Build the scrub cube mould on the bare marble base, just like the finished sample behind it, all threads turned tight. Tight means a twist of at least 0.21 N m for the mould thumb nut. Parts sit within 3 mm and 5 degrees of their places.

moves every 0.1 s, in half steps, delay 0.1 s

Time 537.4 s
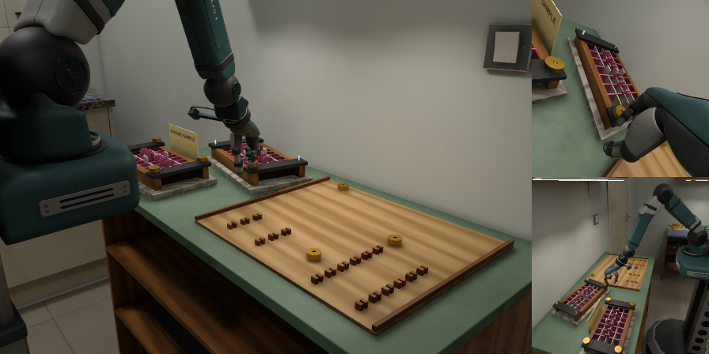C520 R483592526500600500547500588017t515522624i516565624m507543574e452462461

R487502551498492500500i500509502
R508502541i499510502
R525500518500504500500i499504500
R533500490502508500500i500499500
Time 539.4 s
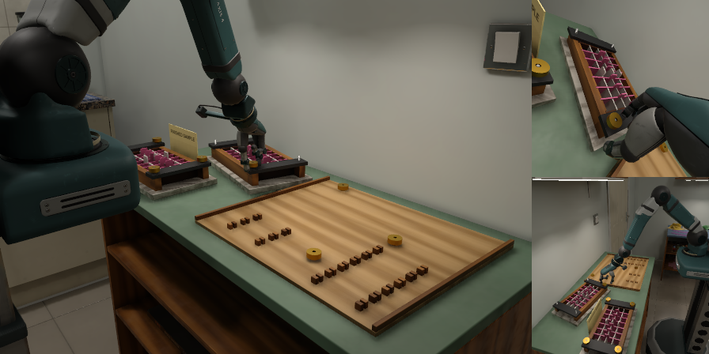C520 R489592526500600500550500587024t515522624i514579626m507543574e455464461

R475500480500496500500i501490499
R465500508500492500500i501496500
R464502532500490500500i501500500
R471502546500490500500i501504501
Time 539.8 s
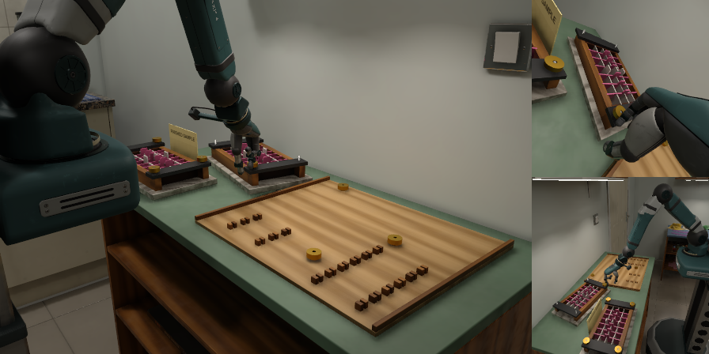C520 R483592526500600500547500588017t515522624i515565624m507543574e453463461

R487502551i500508501
R508502541i499510501
R523500517500502500500i499505500
R533498492500506500500i500501500
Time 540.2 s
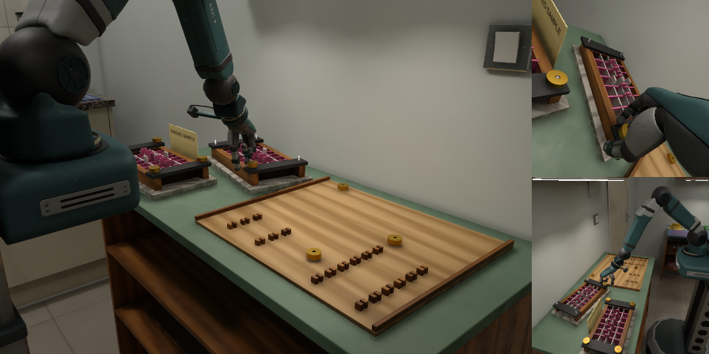C520 R483593534500600500545500589022t515522624i515574625m507543574e452465464

R536498468500510500500i500499500
R529500454500510500500i500498500
R511502449i500494500
R493502457i500491500
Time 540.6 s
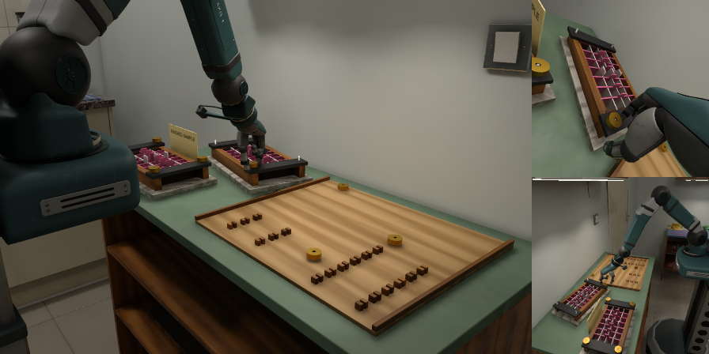C520 R489593526500600500550500587024t515522624i515578626m507543574e455464461

R473500482500498500500i501490499
R463500508500494500500
R464502532498490500500i501499500
R471502546498490500500
